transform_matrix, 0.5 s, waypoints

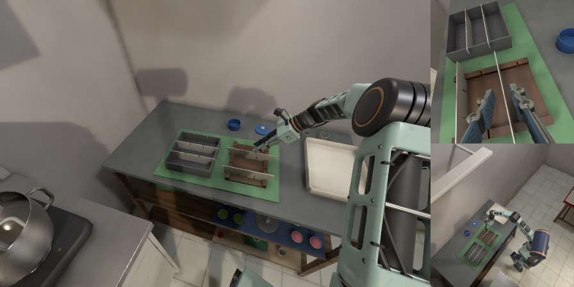R 545 317 111, -20 59 -78, 95 33 0, 31. Base. Head 33 46. Camera -13 179 684, 58 38 -72, 55 -84 0
matrix: -0.254 0.945 -0.203 0.545 0.741 0.326 0.588 0.317 0.622 -0.001 -0.783 0.111; gripper: 0.031
base: 0.000 0.000 0.000
head: 0.581 0.799

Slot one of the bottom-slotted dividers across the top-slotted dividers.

matrix: -0.254 0.946 -0.203 0.535 0.741 0.325 0.587 0.343 0.621 -0.001 -0.784 0.065
head: 0.579 0.798
